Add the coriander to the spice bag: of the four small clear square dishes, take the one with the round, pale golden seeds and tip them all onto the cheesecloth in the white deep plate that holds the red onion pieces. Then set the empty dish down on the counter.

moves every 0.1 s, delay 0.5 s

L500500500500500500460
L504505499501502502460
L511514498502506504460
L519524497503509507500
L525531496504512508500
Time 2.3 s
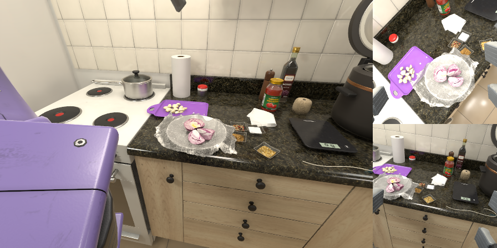C532 R571505254504529596599511493128e610547152 L491489360545573551564513425128e407505320

L529535496505514509460
L529536495505514509460
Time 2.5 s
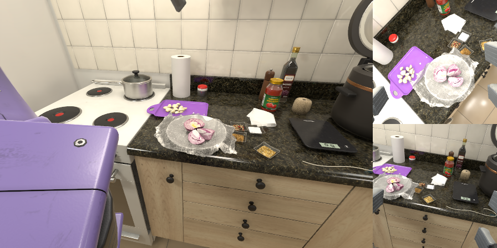C532 R571505254504529596599511493128e610547152 L491489360545573551564513424128e407505320

L530537494505514509460
L530538495505515509460e511503513
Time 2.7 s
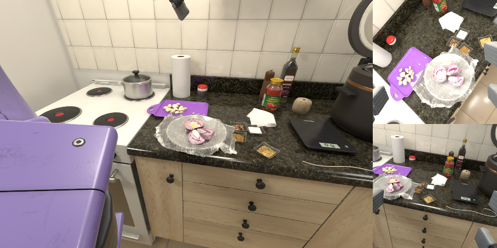C532 R571505254504529596599511493128e610547152 L495493359545574550559517421124e407506320

L531539495504515509470e514502515
L531539495504515509500
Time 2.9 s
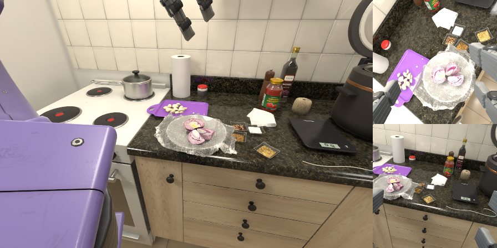C532 R571505254504529596599511493128e610547152 L501500359544575549550524417090e407506321

L530540495504515509500
L530540495505515508500
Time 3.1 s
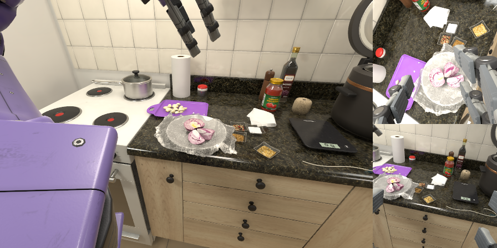C532 R571505254504529596599511493128e610547152 L507509357544577547539531413055e408506322

L529541496505515508500
L529541496504515508500
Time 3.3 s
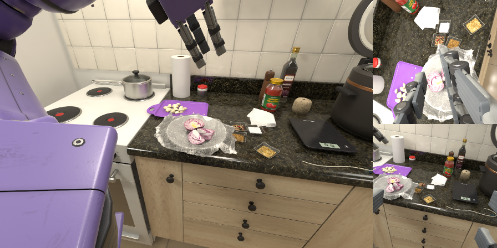C532 R571505254504529596599511493128e610547152 L514517356544578545526537411020e411507325

L528540497504515508500
L527540497505515507500
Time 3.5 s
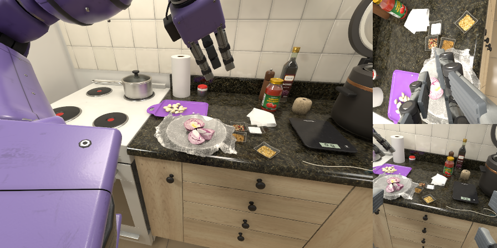C532 R571505254504529596599511493128e610547152 L521526355543580542513541410015e414506328

L526540497505515507500
L525539498504515507500
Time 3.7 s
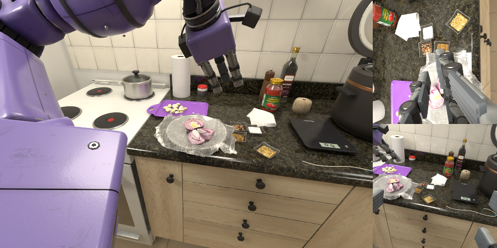C532 R571505254504529596599511493128e610547152 L528535354542581541500545411015e419506332

L524539499504516507500
L523538499504516507500
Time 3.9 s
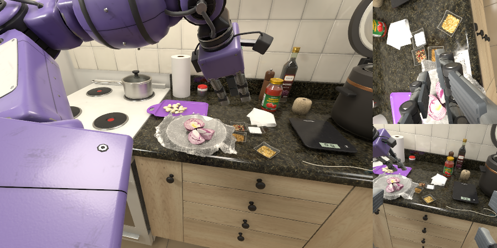C532 R571505254504529596599511493128e610547152 L534544353542582538487547413015e424507336

L520538500504515507500
L519537500504516506500
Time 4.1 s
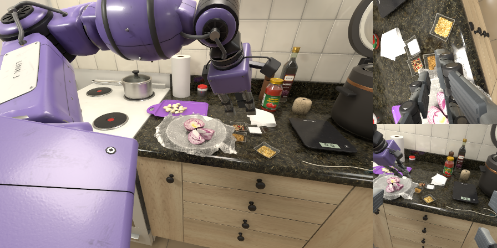C532 R571505254504529596599511493128e610547152 L540553353541583537474550417015e430509340

L515532501504514505500e517512508
L511526501504512505500e514509506
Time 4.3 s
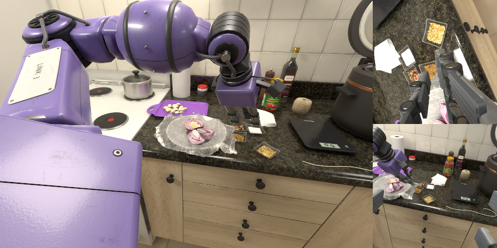C532 R571505254504529596599511493128e610547152 L545562352541585534461550422015e436512344

L508519501503509504500e510505504
L505513501501506502500e506504502
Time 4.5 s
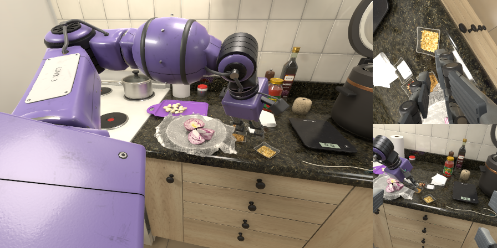C532 R571505254504529596599511493128e610547152 L550571352540586532449550429015e442515348

L503507500501504501500
L501503500
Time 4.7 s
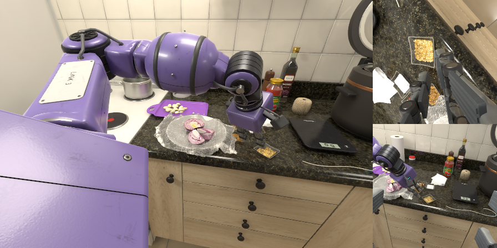C532 R571505254504529596599511493128e610547152 L554579352539587530439549438015e447519351

hold
hold
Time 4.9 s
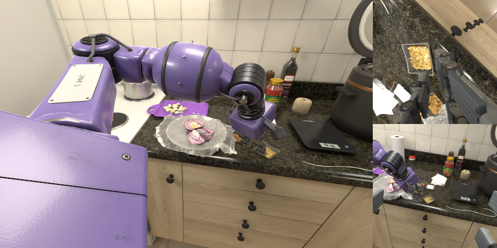C532 R571505254504529596599511493128e610547152 L557584352538588529432548445015e450521352

L506504503500499500494
L512509505
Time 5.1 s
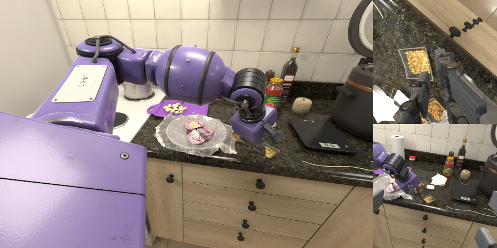C532 R571505254504529596599511493128e610547152 L557587352539588528429548448015e452522353

L512511504
L509510504
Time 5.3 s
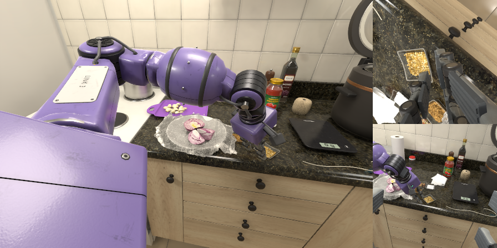C532 R571505254504529596599511493128e610547152 L558587352539588528429548449015e452523353

L506510503
L505511503
L504511503
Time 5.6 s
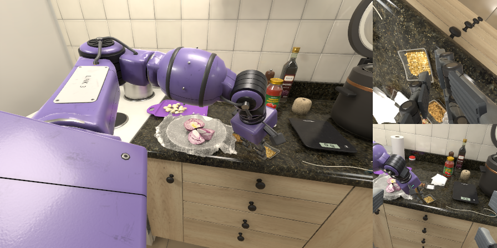C532 R571505254504529596599511493128e610547152 L559588353538588529429548448015e453523353

L503509502
L502506502
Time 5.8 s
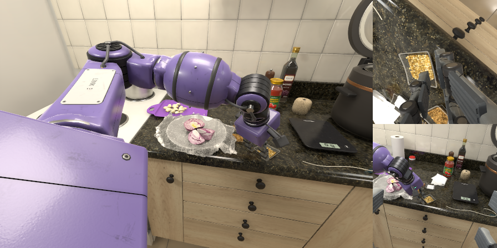C532 R571505254504529596599511493128e610547152 L561590354538588528429547448015e456525354

L501504501
hold
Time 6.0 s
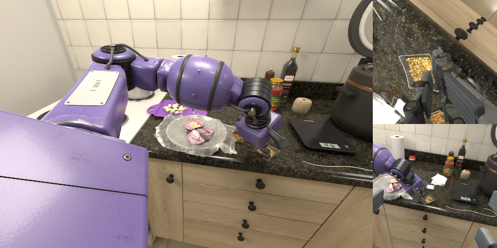C532 R571505254504529596599511493128e610547152 L563592355538588528429548448008e458527354

L500501500
hold
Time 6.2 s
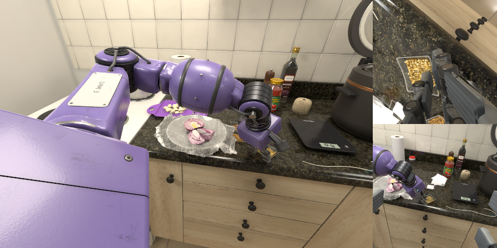C532 R571505254504529596599511493128e610547152 L564595355538588528429548448008e459528355

hold
hold
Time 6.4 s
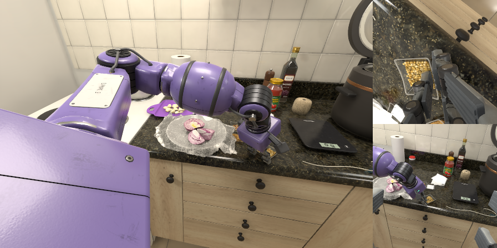C532 R571505254504529596599511493128e610547152 L565596356538588528429548448008e459529355

hold
hold
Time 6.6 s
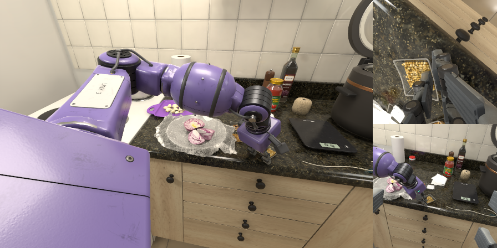C532 R571505254504529596599511493128e610547152 L565597356538588528429548448008e459529355

hold
L500500501500499500492
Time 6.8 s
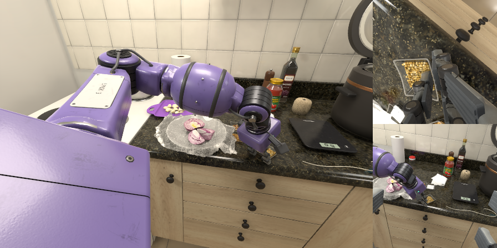C532 R571505254504529596599511493128e610547152 L565597356538588529429548448008e459529355

hold
hold
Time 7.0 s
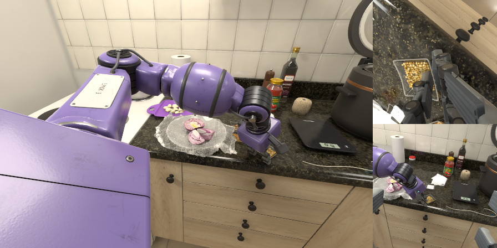C532 R571505254504529596599511493128e610547152 L565597356538588529429548448008e459529355

hold
hold
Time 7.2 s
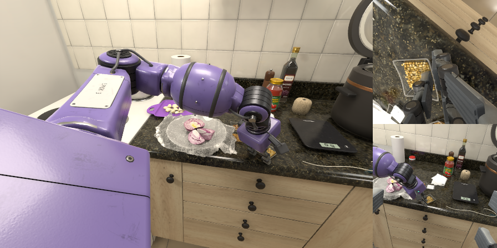C532 R571505254504529596599511493128e610547152 L565597356538588529429548448008e459529355

hold
L500499500
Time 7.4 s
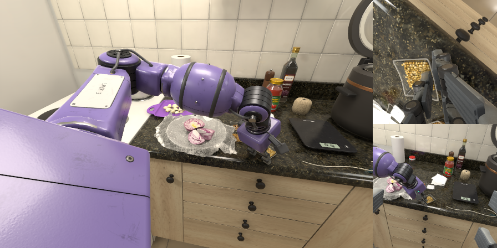C532 R571505254504529596599511493128e610547152 L565597356538588529430548448008e460529355

L500494500500501499500
L500488500
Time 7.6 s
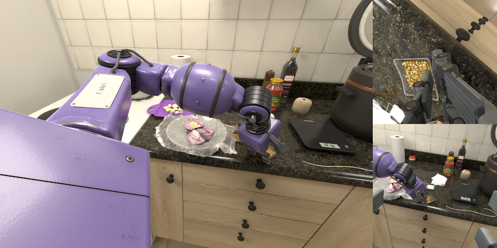C532 R571505254504529596599511493128e610547152 L565597356538588529430548447006e460529355

L500481500501500499500
L500478500
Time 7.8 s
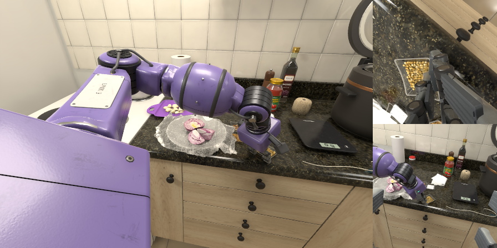C532 R571505254504529596599511493128e610547152 L565597356538588529430548447002e460529355

L501485499
L500496500500500499500
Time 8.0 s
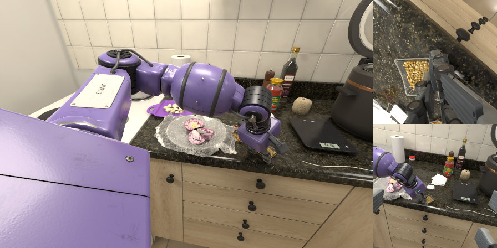C532 R571505254504529596599511493128e610547152 L565597356538588529430548447002e460529355

hold
L500500500
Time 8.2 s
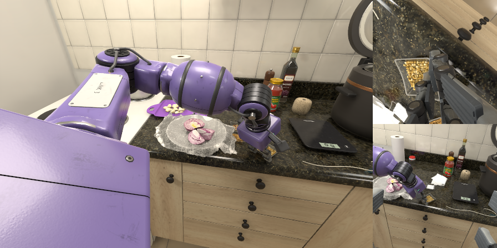C532 R571505254504529596599511493128e610547152 L565594356539587529430548448002e459528355

hold
hold
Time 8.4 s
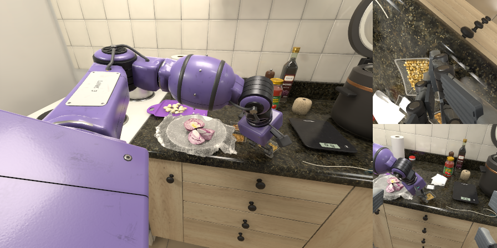C532 R571505254504529596599511493128e610547152 L565589356540587530430549448002e458527354

hold
L489492500500497500500
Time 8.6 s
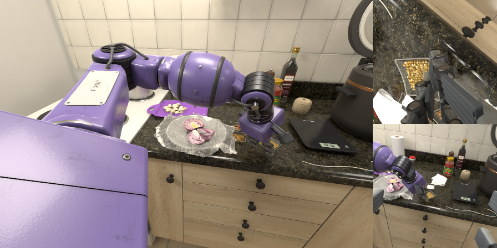C532 R571505254504529596599511493128e610547152 L565588356540587530430550448002e458526354

L476484501500493500500
L462481501500490500500
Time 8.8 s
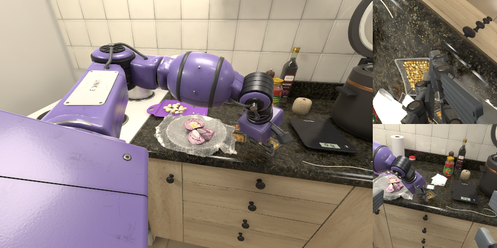C532 R571505254504529596599511493128e610547152 L565588356540587530431550448002e457526354

L452484501500488501500
L448492502500487501500
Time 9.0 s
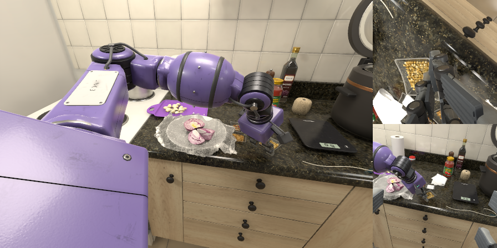C532 R571505254504529596599511493128e610547152 L565588356540587530431550448002e457526354

L447498503499486500500
L446499503497486500500
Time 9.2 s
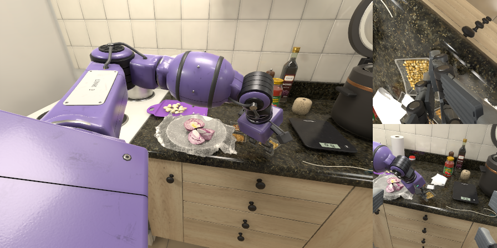C532 R571505254504529596599511493128e609547152 L563587356540587530431550447002e456525354

L447498503495488500500e458476467
L452496504490491500500e459481465
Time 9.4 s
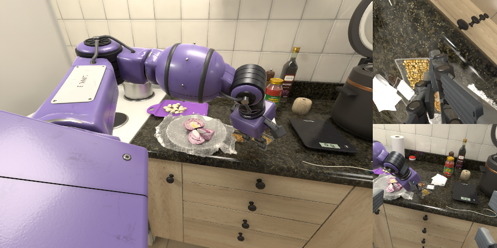C532 R571505254504529596599511493128e610547152 L555583356538586533436550442002e449521352

L457494506484494498500e463484464
L462493507482495497500e469488467
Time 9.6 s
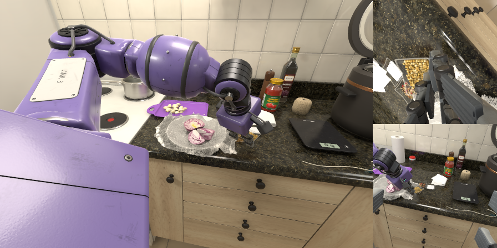C532 R571505254504529596599511493128e610547152 L543580357534586537442550436002e440516348

L467493507482495496500e477494474
L472495506483495496500e484499482
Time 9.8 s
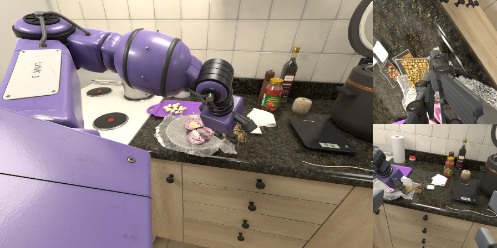C532 R571505254504529596599511493128e610547152 L531580357530587539449549429002e430510341

L477495507483495496500e488503489
L482496507483495496500
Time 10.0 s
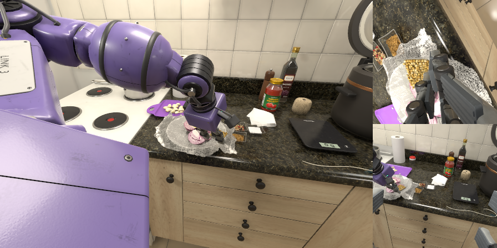C532 R571505254504529596599511493128e610547152 L520579358528589535455545423002e421505333

L487496508483495495500
L492497508483495495500
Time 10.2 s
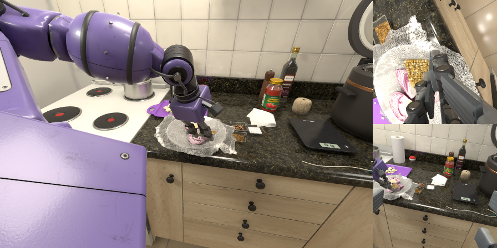C532 R571505254504529596599511493128e610547152 L512578359529593524459535416002e414502325

L495497507483495495500
L498498507484495494500
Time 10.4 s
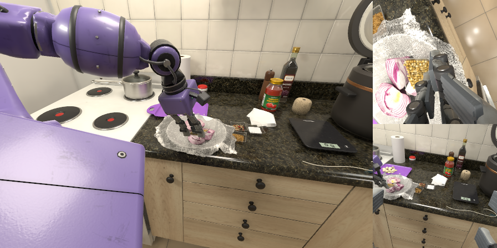C532 R571505254504529596599511493128e610547152 L505577361532594512464524410002e409502321

L499498508484495493500
L499497508484495493500
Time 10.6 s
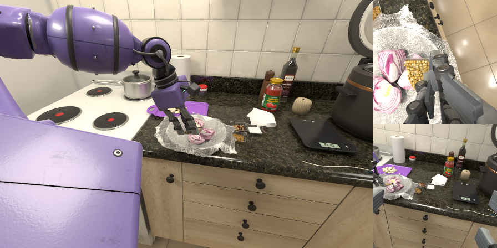C532 R571505254504529596599511493128e610547152 L501575362535594501468513406002e408503320

L498496508484495493500
L498496508485495494500
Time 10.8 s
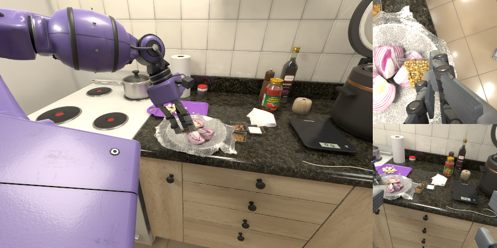C532 R571505254504529596599511493128e610547152 L499575364539592490472502404002e408504321

L498496508486495494500
L497497508486495493500
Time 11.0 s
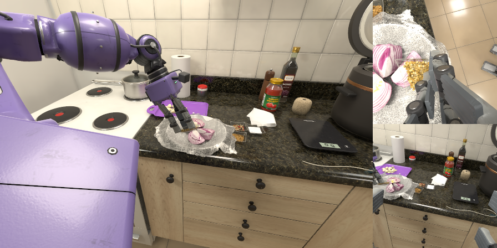C532 R571505254504529596599511493128e610547152 L498574365544588480475491404002e409506323

L497497508486495492500
L497498508486495492500
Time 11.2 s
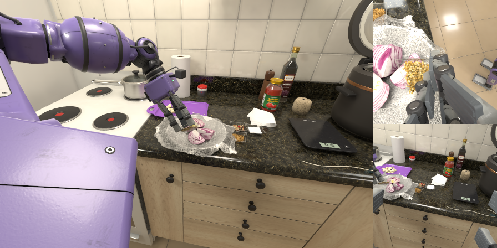C532 R571505254504529596599511493128e610547152 L498573367549582471478480405002e410507325

L496499507487496492500e506509509
L496499507487496492500
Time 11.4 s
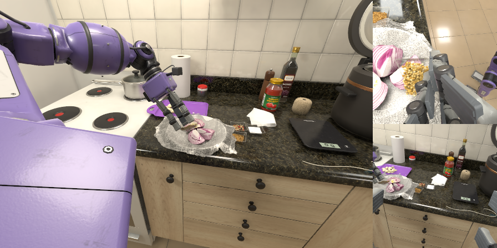C532 R571505254504529596599511493128e610547152 L498572369555575464480469407002e412508327

L496499508486495492500
L495501508487495492500
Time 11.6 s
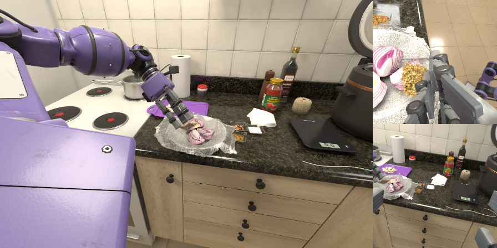C532 R571505254504529596599511493128e610547152 L497571371560568458482460410002e413510329

L495501507487496491500
L494501506487496491500
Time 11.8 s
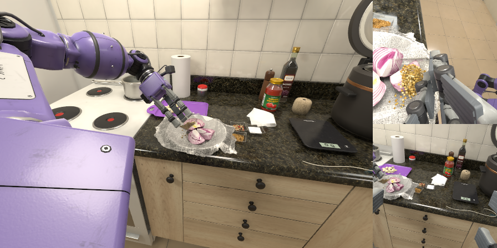C532 R571505254504529596599511493128e610547152 L496571373566559453483452414002e415511331

L495502506488495491500
L496502506490496492500
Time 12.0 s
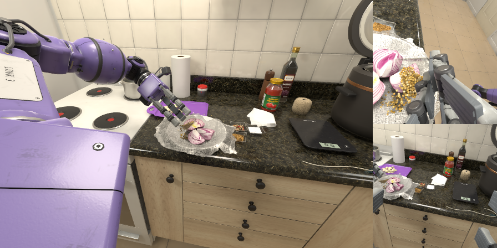C532 R571505254504529596599511493128e610547152 L495571374571550450482444419002e417513333

L496502504492497494500
L498501502
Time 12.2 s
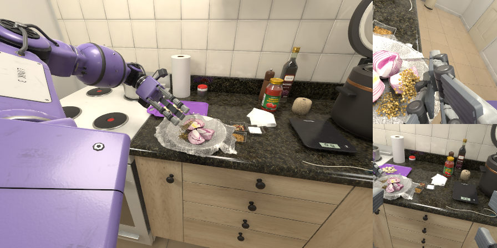C532 R571505254504529596599511493128e610547152 L494571376576540448481437424002e419514335

L500500501499500499500
L500500500
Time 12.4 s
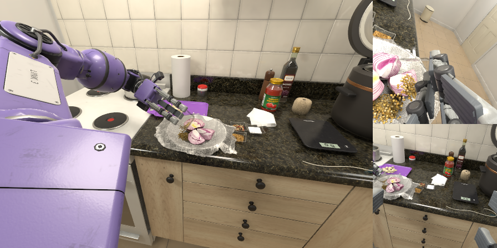C532 R571505254504529596599511493128e610547152 L493571377580529447479431431002e422515338

hold
hold
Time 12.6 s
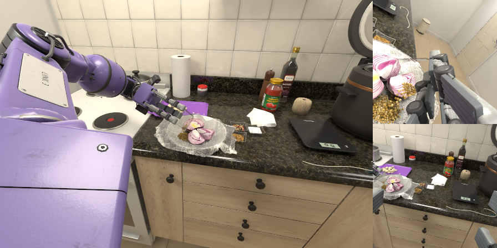C532 R571505254504529596599511493128e610547152 L492571379583520448477427435002e425517340

hold
hold
